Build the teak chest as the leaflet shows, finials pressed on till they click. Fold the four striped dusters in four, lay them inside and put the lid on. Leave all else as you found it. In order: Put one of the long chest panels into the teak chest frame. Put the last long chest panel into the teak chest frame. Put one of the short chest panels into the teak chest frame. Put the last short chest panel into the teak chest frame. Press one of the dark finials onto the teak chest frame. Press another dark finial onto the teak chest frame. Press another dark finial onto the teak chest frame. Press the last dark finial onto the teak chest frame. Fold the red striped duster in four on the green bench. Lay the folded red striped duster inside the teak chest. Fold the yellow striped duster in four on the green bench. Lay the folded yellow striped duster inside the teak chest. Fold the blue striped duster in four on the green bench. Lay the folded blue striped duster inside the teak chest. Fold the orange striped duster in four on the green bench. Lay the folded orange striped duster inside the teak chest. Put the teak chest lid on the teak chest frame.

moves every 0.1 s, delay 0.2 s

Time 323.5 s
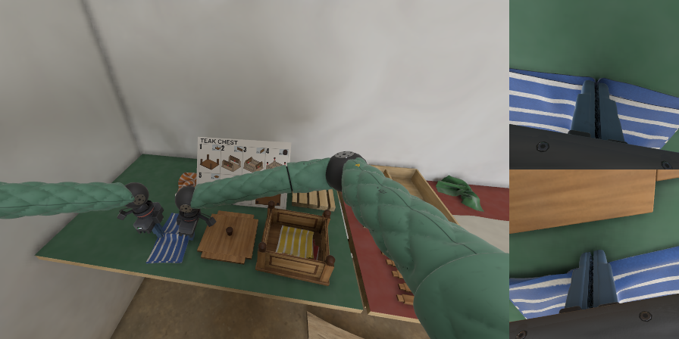C537 R435677378486599502492501400002e564587367 L405677380517599498512500599002e326556298

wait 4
R501495499 L500496498
R501490499 L500491499
R501483499 L501484499
R501478498500501500500 L502478499
R501475498 L502475499500500501500e501491502
R501475499500501499500 L501475499e502490504
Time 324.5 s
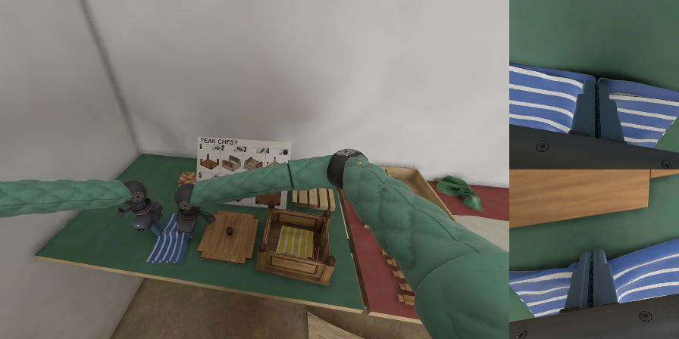C537 R435671377486599502491501400002e565584367 L405671380517599498512500599002e324554296

R501476499 L501476500500500501500
R500477498499500499500 L501476500500500501500
R500476499499501499500e495488503 L501476499
R501476499500501499500 L501476500500500501500
R501476498 L501476500e503492504
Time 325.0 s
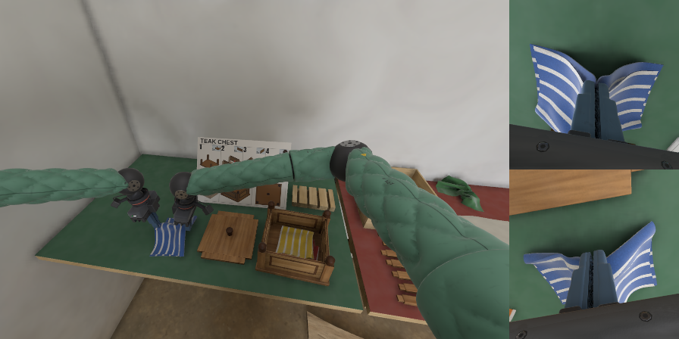C537 R435659377488599501490500401002e565577369 L405659380516599498512500599002e323548294

R501476498500501499500 L502476499500500501500
R502476499 L502476499
R501477499 L501477499500500501500
R501476499500501500500 L501475500
R501478498 L501477500
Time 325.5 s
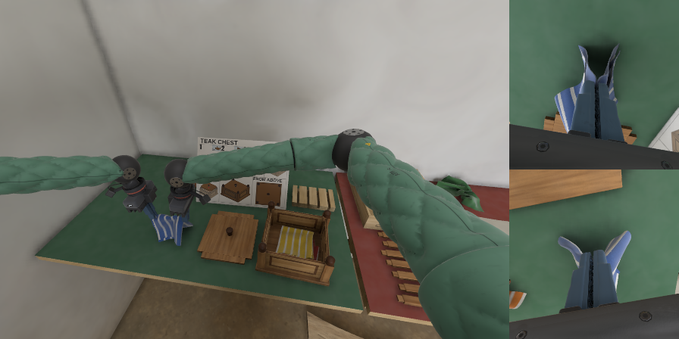C537 R435647377489599502489501401002e565570370 L405647380514599498512500599002e322542292

R501482498 L501482499e504494505
R501487499 L501487499500501500500
R501492499
L501497499
hold
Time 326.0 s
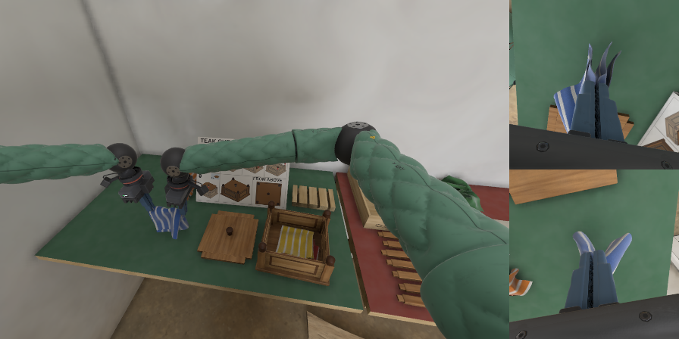C537 R435639377490599502488501401002e566566370 L405639381514599498513500599002e321539290

hold
hold
hold
hold
hold
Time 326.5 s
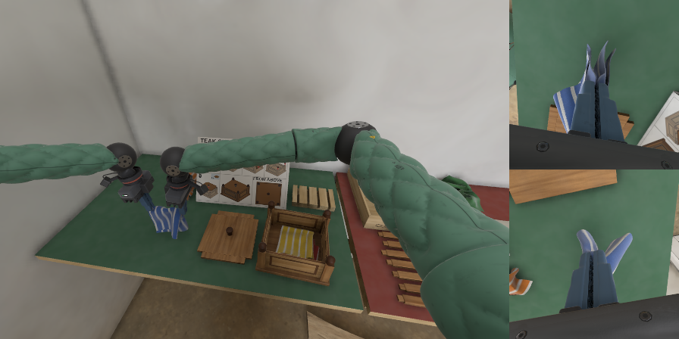C537 R435639377490599502488501401002e566566370 L405639381514599498513500599002e321539290

hold
hold
hold
hold
R502494499 L502494499
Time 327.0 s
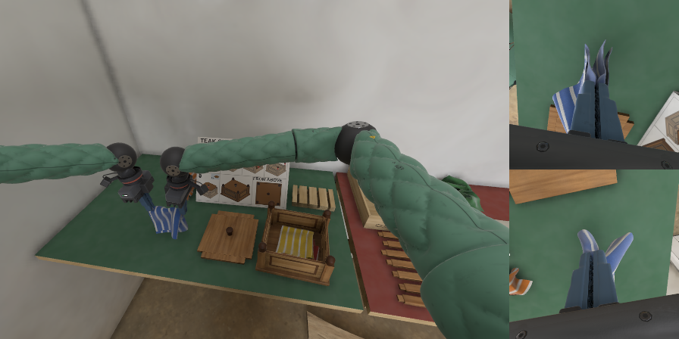C537 R435639377490599502488501401002e566566370 L405639381514599498513500599002e321539290

R504489499500501500500 L504489499
R506482498e499491501 L506482499500500501500
R508476497 L508475499500501501500
R510468497500501500500 L511467498
R512463497 L513462498500501500500e505486505
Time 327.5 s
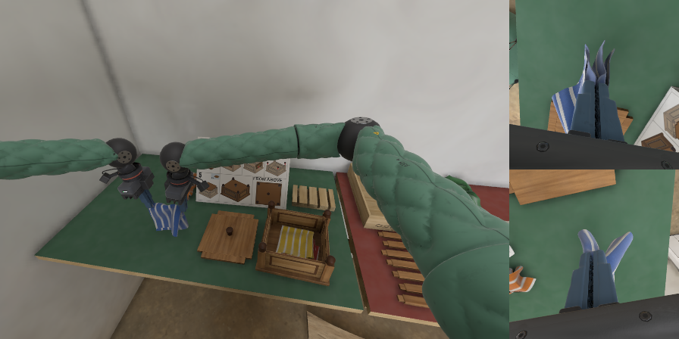C537 R437632376490599502487501401002e568561370 L407632381513599498514500599002e322536290

R514460497500502499500 L514459498500502501500
R517459496 L517460497
R525471495e519487498 L525472495500501501500
R533482493499501500500e527494497 L534483495500501501500
R541492493e533500494 L541492494
